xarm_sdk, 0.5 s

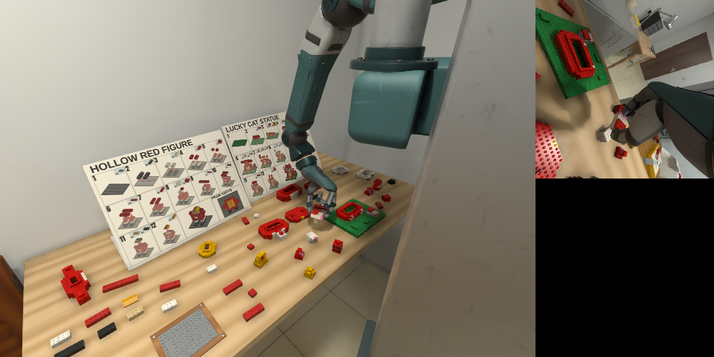R 214 334 82, -35 0 -94, -2 -100 1, 19, tips 14 23 124, 15 69 126, 6 45 63. Base. Camera -394 129 533, 75 47 -47, 52 -85 -3
arm.set_servo_cartesian([214.2, 333.6, 82.2, 179.4, 20.3, -1.1])
arm.set_gripper_position(166)
arm.move_thumb(13.6, 23.2, 124.3)
arm.move_index(15.4, 68.9, 125.5)
arm.move_middle(6.4, 45.0, 62.5)
base.move(0.0, 0.0, 0.0)

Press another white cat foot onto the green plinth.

arm.set_servo_cartesian([211.7, 333.6, 82.7, 179.4, 20.0, -1.0])
arm.set_gripper_position(31)
arm.move_thumb(15.1, 34.4, 122.1)
arm.move_index(16.8, 57.5, 123.1)
arm.move_middle(6.4, 45.1, 62.5)
base.move(10.9, 0.0, 0.0)
